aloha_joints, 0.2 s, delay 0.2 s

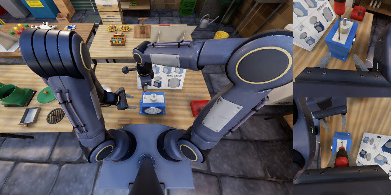R joints -37 27 5 100 -18 67 129, 364 11 314, 0 0 -100, 98 21 0, 29. L joints -39 35 -56 141 86 53 18, 322 91 185, 21 -66 -72, -95 -30 0, 72. Torso joints 574. Base. Head 0 62. Camera 37 0 788, 47 0 -88, 0 -100 0
[-0.686, 0.617, -0.981, 2.464, 1.505, 0.921, 0.321, 0.66, -0.653, 0.479, 0.085, 1.754, -0.321, 1.166, 2.253, 0.26, 0.574, 0.000, 0.000, 0.000, 0.000, 1.080]

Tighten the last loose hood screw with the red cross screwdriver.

[-0.685, 0.618, -0.980, 2.464, 1.507, 0.921, 0.319, 0.66, -0.495, 0.496, 0.295, 1.752, -0.415, 1.200, 1.404, 0.00, 0.574, 0.000, 0.000, 0.000, 0.001, 1.078]
